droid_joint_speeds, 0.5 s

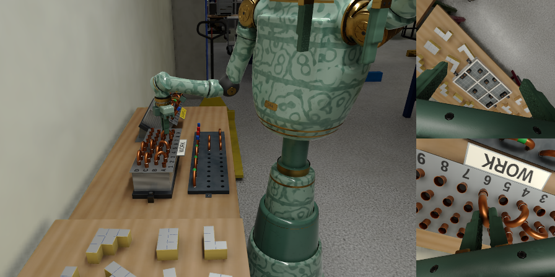R joints 4 17 17 95 62 -130 34, 348 -419 173, 0 0 -100, 3 100 0, 12. L joints -21 131 26 88 163 -109 51, 415 413 636, 0 0 -100, -1 100 0, 110. Torso joints 572. Base. Camera 848 739 727, -47 -77 -43, -85 53 -2

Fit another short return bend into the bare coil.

[0.02, 0.00, -0.01, -0.04, -0.03, 0.04, -0.01, 1.00, 0.00, 0.00, 0.00, 0.00, 0.00, 0.00, 0.00, 0.00, 0.000, 0.000, 0.000, 0.000]
